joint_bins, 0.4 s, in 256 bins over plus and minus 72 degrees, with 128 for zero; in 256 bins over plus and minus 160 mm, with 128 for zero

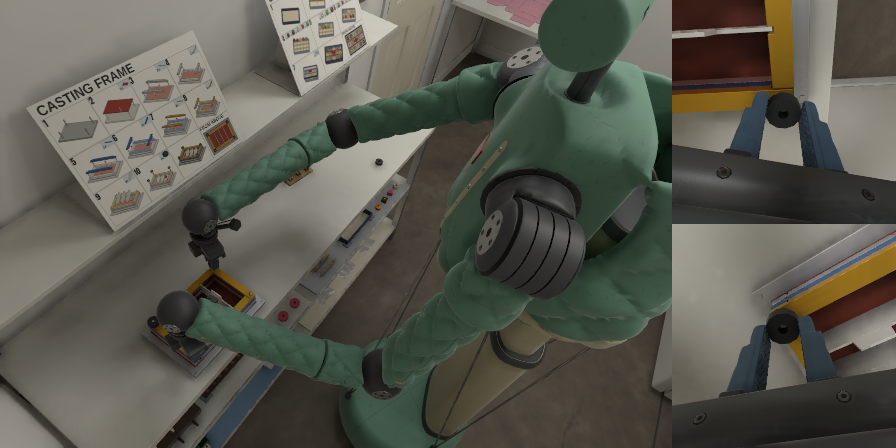R joints 51 11 -74 81 51 -92 -172, 737 117 919, -3 -4 -100, -83 55 0, 27. L joints 9 4 10 103 3 -113 47, 666 367 908, -1 -1 -100, -84 55 0, 29. Torso joints 942. Base. Camera 307 741 2027, 10 -62 -78, -95 -29 12

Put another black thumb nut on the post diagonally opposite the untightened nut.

129 128 126 126 129 129 128 1 128 128 128 128 128 128 128 0 128 128 128 128
